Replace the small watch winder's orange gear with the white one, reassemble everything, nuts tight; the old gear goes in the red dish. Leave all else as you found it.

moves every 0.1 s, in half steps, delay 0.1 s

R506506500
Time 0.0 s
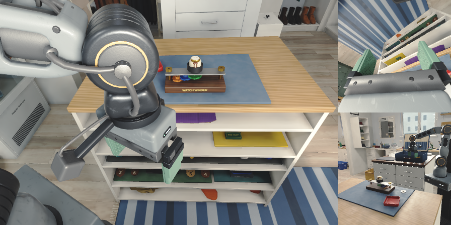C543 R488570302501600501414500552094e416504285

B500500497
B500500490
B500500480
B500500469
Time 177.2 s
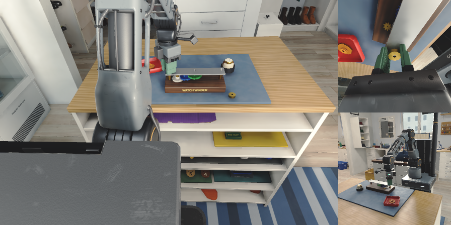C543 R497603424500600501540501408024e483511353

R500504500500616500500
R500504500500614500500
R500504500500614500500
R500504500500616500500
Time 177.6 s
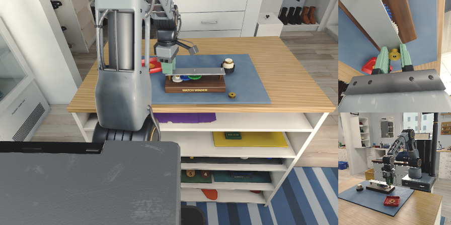C543 R497603424500600501458501409024e483511353

R500502500500616500500
R500504500500616500500
R500504500500616500500
R500504500500616500500
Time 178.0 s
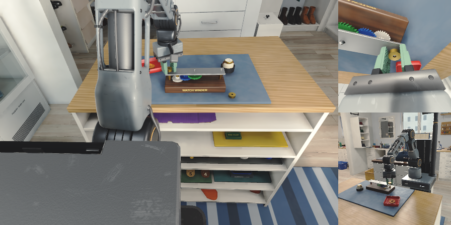C543 R497603424500600501404500472024e483511353

R500504500500614500500
R500504500500614500500
R500502500500616500500
R500502500500616500500
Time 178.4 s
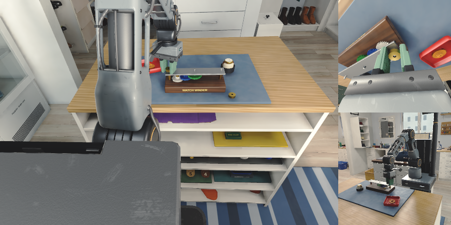C543 R497603424500600501415499553024e483511353

R500504500500616500500
R500504500500616500500
R502504499500616500500
R502504499500614500500
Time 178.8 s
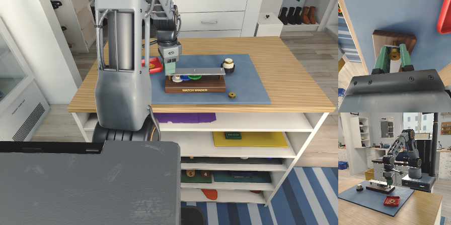C543 R497603424500600501484499599024e483511353

R502502499500610500500
R500502500500588500500
R500504500500560500500
R500502500500530500500
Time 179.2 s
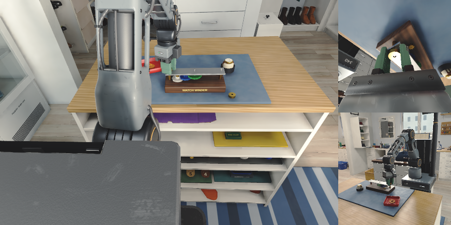C543 R497603424500600501553500585024e483511353

hold
hold
R502504499500540500500
R502504499500576500500
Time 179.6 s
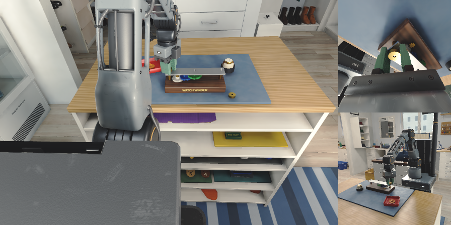C543 R497603424500600501562500579024e483511353

R502504499500560500500
hold
hold
hold
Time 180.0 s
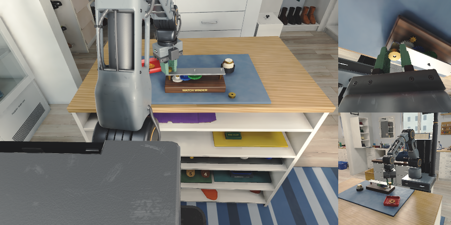C543 R497603424500600501584500554024e483511353

R500504500500502500512
hold
hold
hold
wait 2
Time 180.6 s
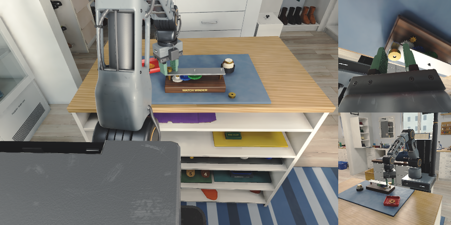C543 R497603424500600501584500554036e483511353

R500494500
R500482500
R510470497500488500500
R525462492500468500500
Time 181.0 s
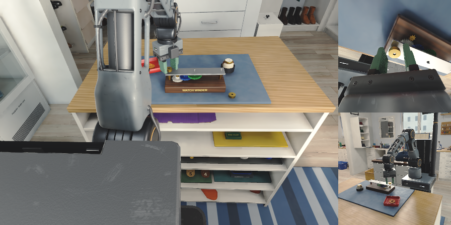C543 R497600424500600501584500554036e483511352

R547468482500440500500
R567488472500412500500
R580508467500394500500
R584518466500386500500
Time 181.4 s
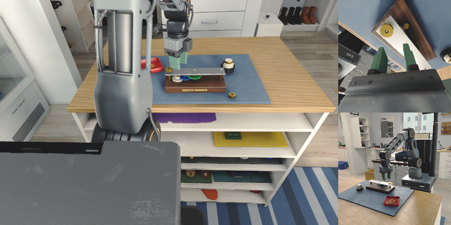C543 R508595420500600501547499588036e485509348

R584518466500384500500
R584518466500384500500
R586518465500384500500
R586518465499384498500
